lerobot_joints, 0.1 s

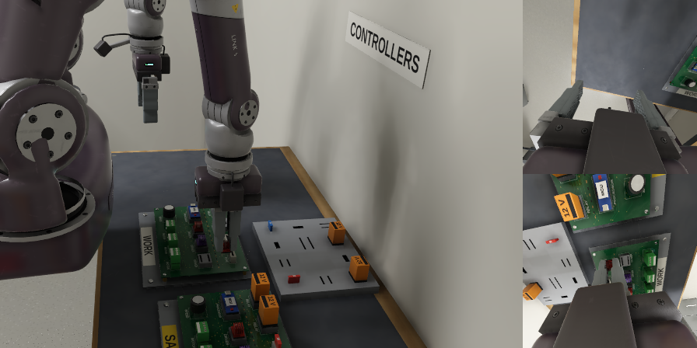R joints -28 18 38 111 -2 13 125, 319 -50 64, 0 -1 -100, -100 8 0, 11. L joints 42 1 30 126 -1 22 -41, 245 357 146, -1 0 -100, 0 -100 0, 94. Torso joints 712. Base. Camera 126 -764 540, 29 85 -43, 95 -29 7
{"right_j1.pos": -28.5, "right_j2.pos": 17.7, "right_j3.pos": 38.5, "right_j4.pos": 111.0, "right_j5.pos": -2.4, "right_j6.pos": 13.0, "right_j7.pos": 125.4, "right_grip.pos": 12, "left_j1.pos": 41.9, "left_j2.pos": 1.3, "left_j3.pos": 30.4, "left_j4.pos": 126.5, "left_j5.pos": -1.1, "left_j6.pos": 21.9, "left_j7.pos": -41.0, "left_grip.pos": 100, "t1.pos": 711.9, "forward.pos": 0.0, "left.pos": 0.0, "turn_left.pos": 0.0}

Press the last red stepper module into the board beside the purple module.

{"right_j1.pos": -32.6, "right_j2.pos": 17.2, "right_j3.pos": 40.2, "right_j4.pos": 113.0, "right_j5.pos": 0.3, "right_j6.pos": 10.2, "right_j7.pos": 126.3, "right_grip.pos": 0, "left_j1.pos": 41.9, "left_j2.pos": 1.3, "left_j3.pos": 30.4, "left_j4.pos": 126.5, "left_j5.pos": -1.0, "left_j6.pos": 21.8, "left_j7.pos": -41.1, "left_grip.pos": 100, "t1.pos": 711.9, "forward.pos": -0.2, "left.pos": 0.1, "turn_left.pos": 0.0}
